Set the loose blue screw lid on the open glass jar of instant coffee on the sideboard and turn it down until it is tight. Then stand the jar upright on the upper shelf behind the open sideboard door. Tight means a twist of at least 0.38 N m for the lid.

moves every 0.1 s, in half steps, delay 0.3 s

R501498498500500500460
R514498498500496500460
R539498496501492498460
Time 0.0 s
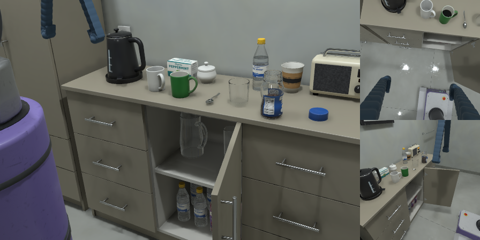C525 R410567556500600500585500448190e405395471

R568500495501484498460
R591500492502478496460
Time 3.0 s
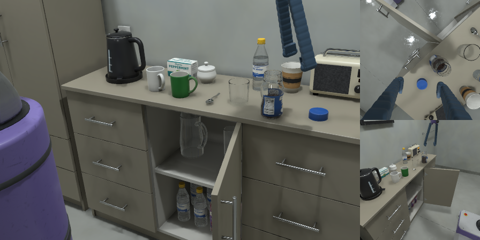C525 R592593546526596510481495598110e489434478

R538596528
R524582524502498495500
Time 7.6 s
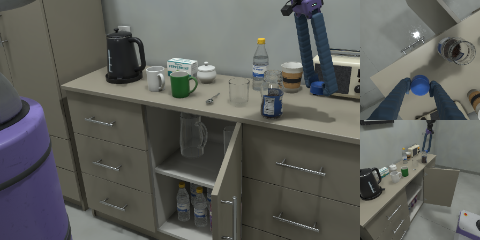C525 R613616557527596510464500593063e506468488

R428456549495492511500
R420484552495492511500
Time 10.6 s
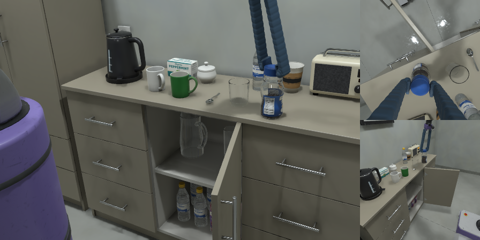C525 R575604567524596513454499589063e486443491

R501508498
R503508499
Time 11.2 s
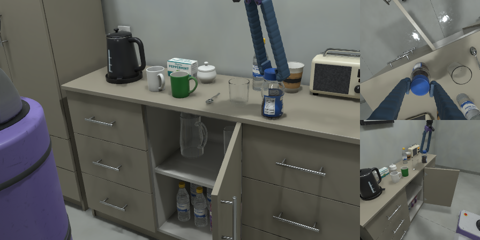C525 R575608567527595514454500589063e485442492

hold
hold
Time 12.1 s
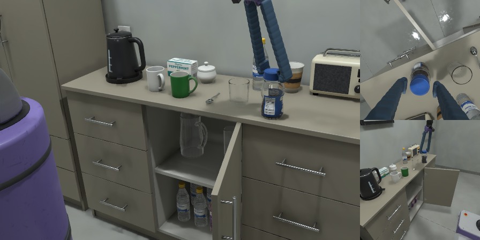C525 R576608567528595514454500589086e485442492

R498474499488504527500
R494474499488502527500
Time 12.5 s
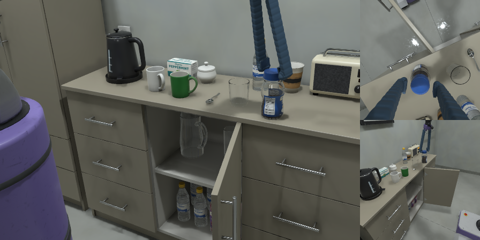C525 R575605567516598508456500590086e491451494

R497486497
hold
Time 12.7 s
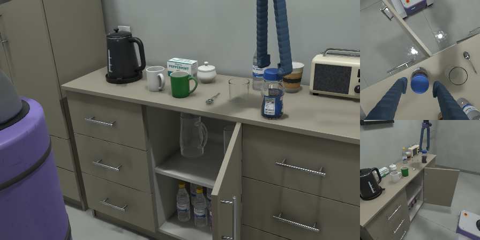C525 R575603567508600504456500590086e493455495

hold
hold
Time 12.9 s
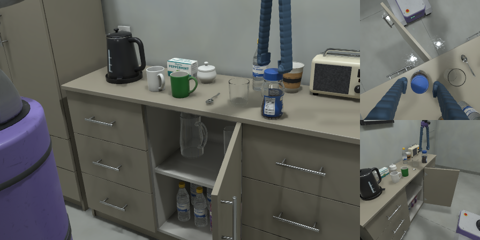C525 R575601567501600501457500590086e497463496

hold
hold
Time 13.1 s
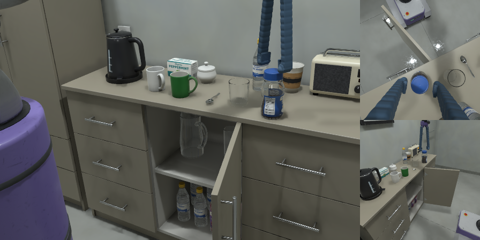C525 R574600567500600501457500590086e497464496

R498494499
hold
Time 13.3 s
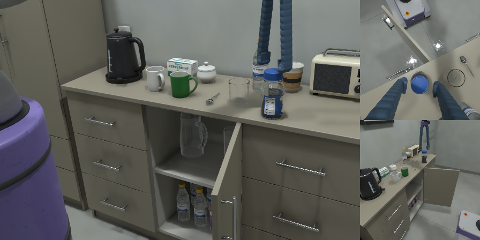C525 R575600567500600501457500590086e497464496

R500496500
hold
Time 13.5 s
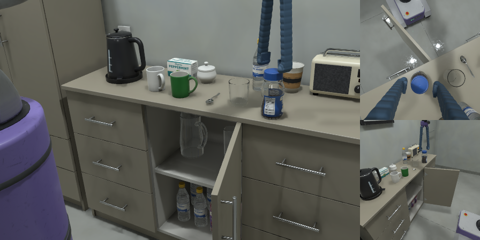C525 R575600567500600501457500590086e497464496

hold
R498496499500500500460
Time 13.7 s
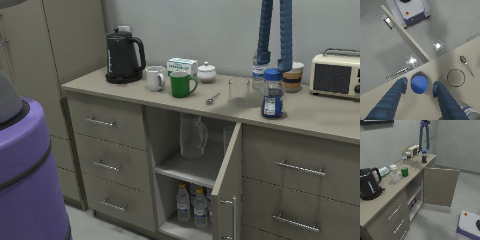C525 R575600567500600501457500590086e497464496

R498496499500500500460
R498496499500500500460
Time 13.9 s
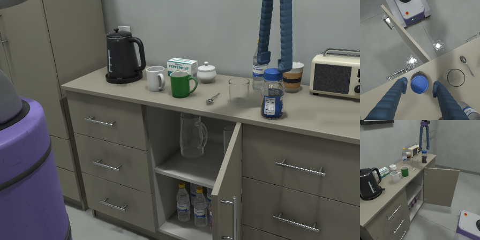C525 R575600567500600501457500590086e497464497

R499496497500500500480
R499498497
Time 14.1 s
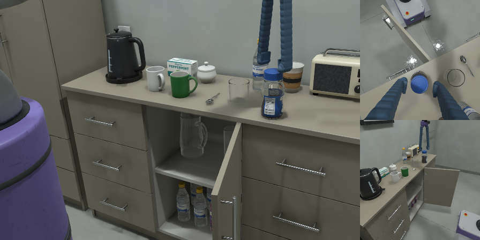C525 R575600567500600501457500590083e497464497

R499506497
R498516495
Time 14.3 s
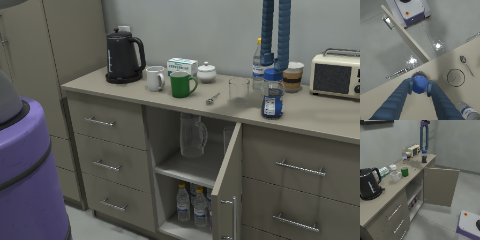C525 R575600567500600501457500590040e497464497

R498522495500506500500
R497524497500512500500
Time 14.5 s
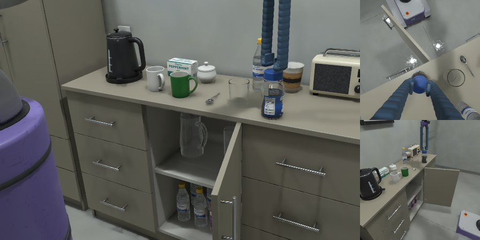C525 R575600567500600501457500590040e497464497

R497530497500528500500
R497536497499546502500
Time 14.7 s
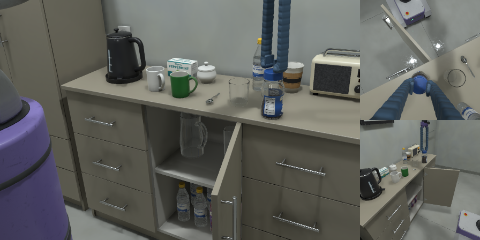C525 R575602567500600500458500591040e497465497

R497542497499554502500
R497546497499556502500
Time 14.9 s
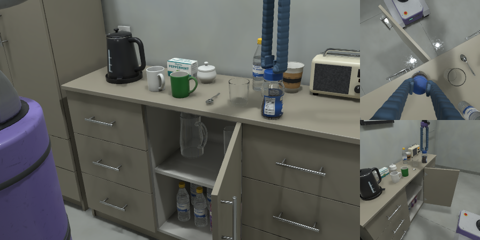C525 R575602567501600501461500592040e497465497

R497548497499558502500
R497548497501558503500
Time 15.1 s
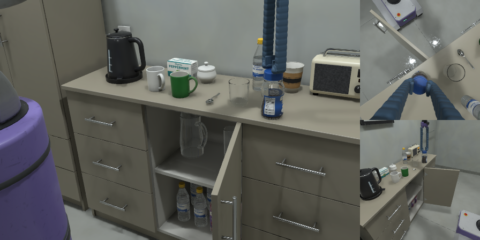C525 R575602567501600501476500597040e497465497

R497550497501558503500
R495550496499558502500
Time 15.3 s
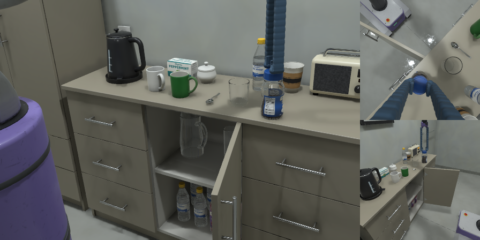C525 R575602567501600500502500600040e498466498

R495552496499556502500
R495552496500556500500
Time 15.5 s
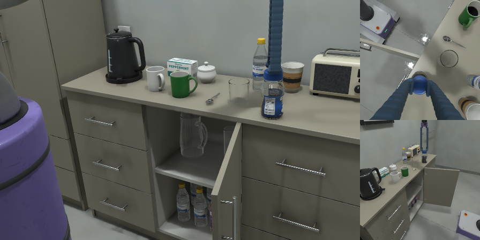C525 R575602567501600501523499597040e498466497

R495552496500558500500
R495552498499558502500
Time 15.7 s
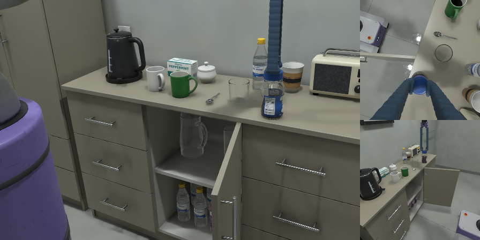C525 R575602567501600500538500593040e498467498

R495552498501558503500
R495552498502558501500
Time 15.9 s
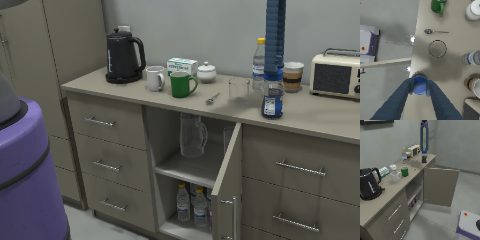C525 R575602567501600500556499583040e498466498

R495552498500556500500
R495552498499556502500
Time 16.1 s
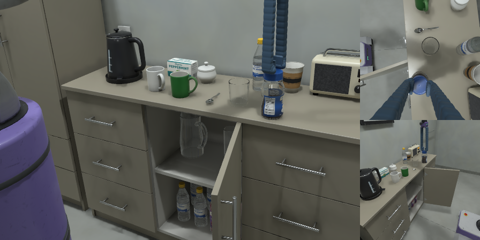C525 R575602567501600500572499569040e498467498

R495552498499558502500
R495554498500558500500
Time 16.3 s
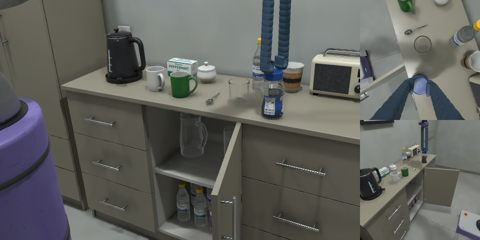C525 R575603566501600501588499548040e498466497

R494552499500556500500
R494552499499558502500
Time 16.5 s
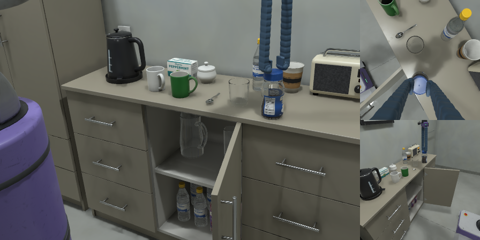C525 R575603566500600500594499534040e498467497

R494552499499558502500
R494554499499558502500
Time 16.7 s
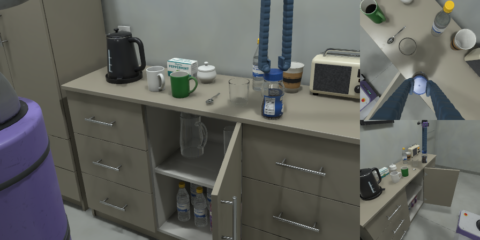C525 R575603566501600501599499514040e498466497

R496552500499556502500
R496552500499556502500
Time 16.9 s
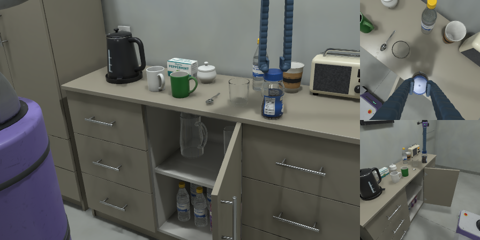C525 R575603566500600501600500493040e498466497

R496552500499558502500
R496554500499558502500
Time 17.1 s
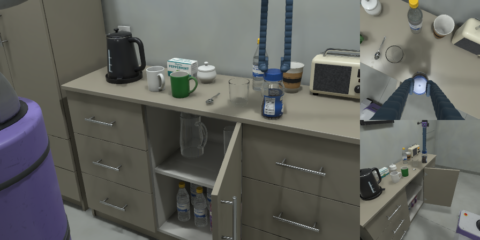C525 R575603566501600501596500472040e498466497

R496554500499556502500
R496552500499556502500
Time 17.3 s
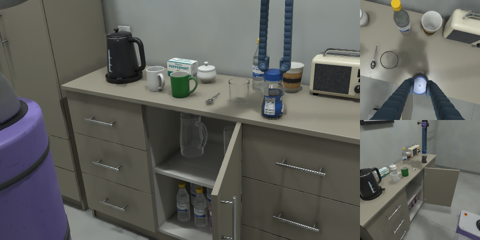C525 R575603566501600501588500453040e498466497

R496552500499558502500
R496554500499558502500
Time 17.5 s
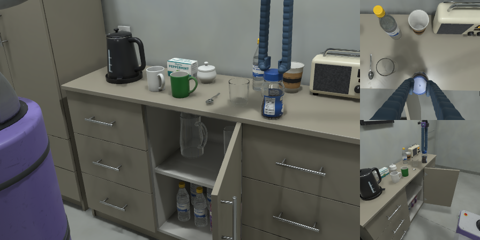C525 R575603566501600501576500435040e498466497

R497552501499558502500
R497552501499558502500
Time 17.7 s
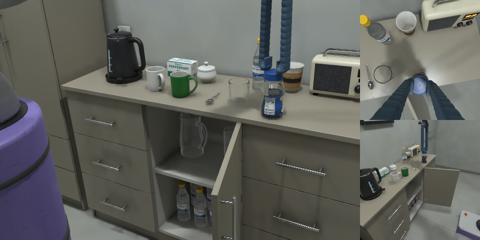C525 R575603566501600501562500421040e498466497

R497554501499556502500
R497552501499556502500
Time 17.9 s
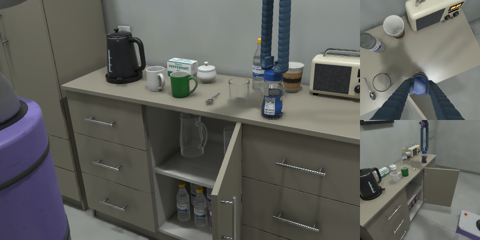C525 R575603566501600501544500410040e498466497

R497552501501558503500
R497552501501558503500
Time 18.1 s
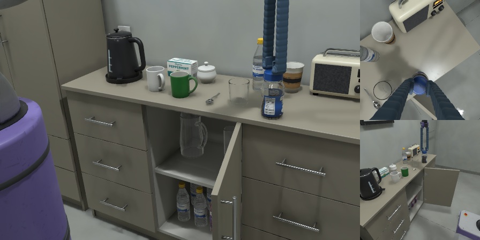C525 R575603566501600500519500402040e498466497

R497554501499558502500
R499552502500556500500
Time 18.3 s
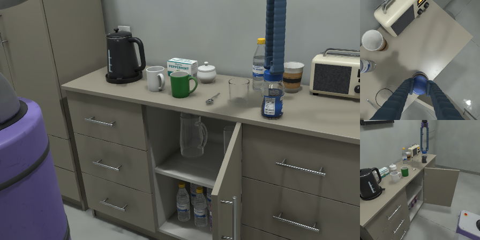C525 R575603566501600500498500400040e498466497

R497552501502556501500
R500552500501558503500
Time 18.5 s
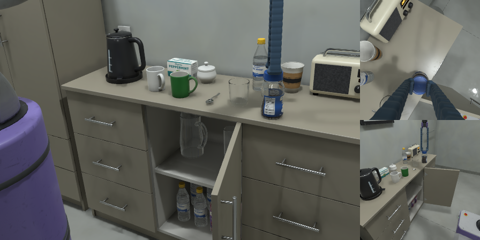C525 R575603566501600500477500403040e498467498

R500552500501558503500
R500554500500558500500
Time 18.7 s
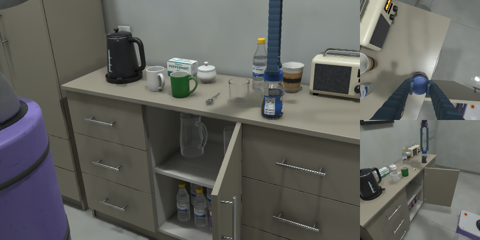C525 R574603566501600500458501409040e497466497

R500552500500558500500
R500552500502558501500
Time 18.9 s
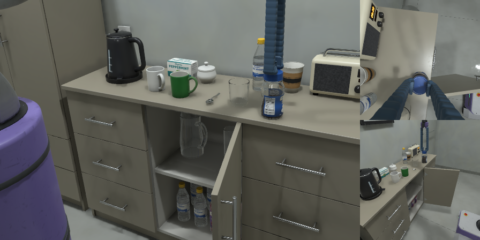C525 R574603566501600500444500417040e498467498

R501552498502558501500
R499552497500548500500
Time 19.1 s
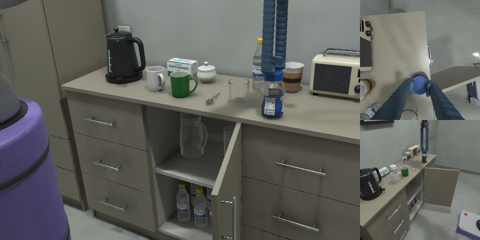C525 R574603566501600500428501431040e498466498

R497552497500534500500
R503502503500498500500
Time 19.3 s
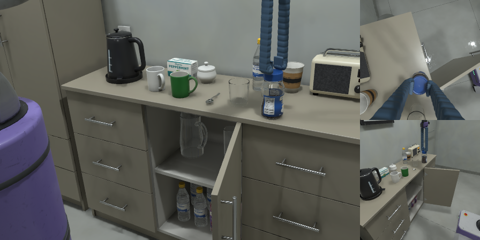C525 R574603567501600500415501447040e498466497

hold
hold
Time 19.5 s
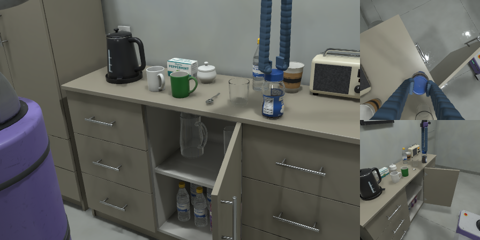C525 R575603567501600500406501465040e498466497

hold
hold
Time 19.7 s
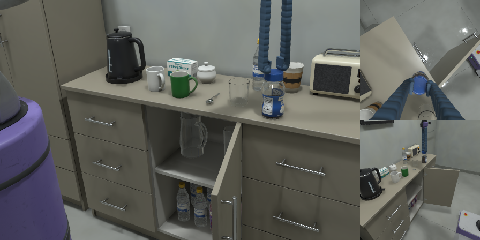C525 R575603567500600500407500463040e498467497

hold
hold
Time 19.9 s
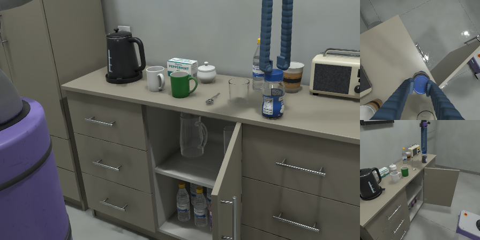C525 R575603567500600500408500461040e498467498

R497498497500500500540
R497492497500494500540
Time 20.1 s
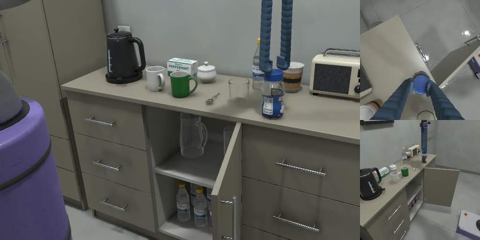C525 R575603567501600500408501461040e498466497

R497488497499466502540
R499488497499438502540
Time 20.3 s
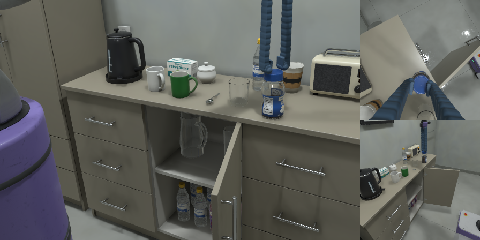C525 R575603567501600500408501461040e498466497

R498494499500422500533
R498496499500418500500
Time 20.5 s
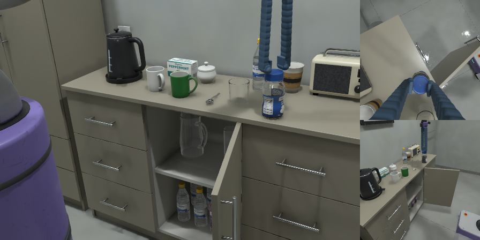C525 R575602567500600500410500457069e498466497

R498496499502420496500
R501502498506422492500
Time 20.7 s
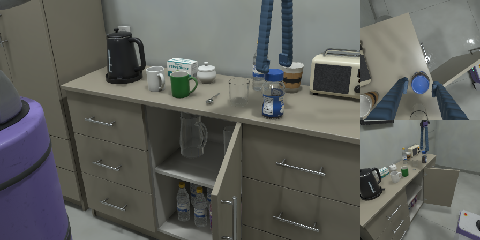C525 R575602567500600500420500440081e498466497

R499502497508422486500
R499506497511426481500
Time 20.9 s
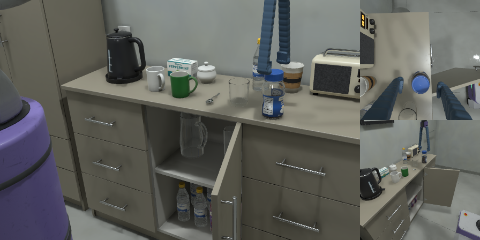C525 R575601567500600500448500415112e497465497

R500516500511432476500
R500522500512436473500
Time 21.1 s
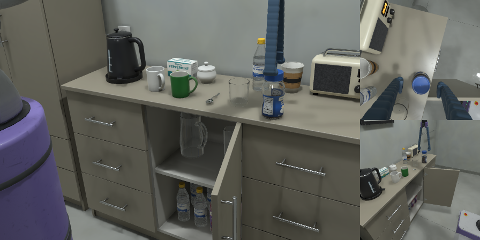C525 R575602567502600502468502405112e496462496

R500524500511442470500
R501528498509446465500
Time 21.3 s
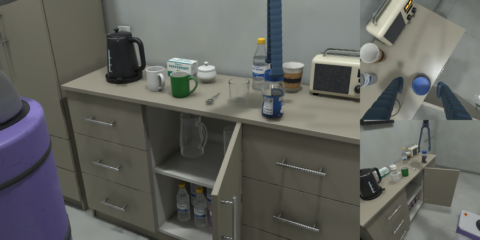C525 R575603567508599507496507400112e493454493

R500532500509448465500
R500534500509456465500
